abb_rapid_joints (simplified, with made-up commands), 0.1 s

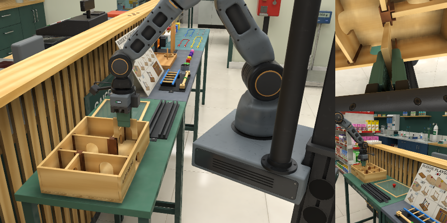R joints -33 25 114 0 41 9, 404 228 143, -1 0 -100, 41 -91 0, 7. Torso joints 529. Base. Camera -223 924 600, 51 -76 -41, -83 -56 1
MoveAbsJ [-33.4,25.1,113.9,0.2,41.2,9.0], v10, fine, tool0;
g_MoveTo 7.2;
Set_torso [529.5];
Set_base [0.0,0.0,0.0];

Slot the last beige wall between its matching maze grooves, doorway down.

MoveAbsJ [-33.3,25.8,114.3,0.3,40.2,8.9], v40, fine, tool0;
g_MoveTo 0.0;
Set_base [0.1,0.0,0.0];
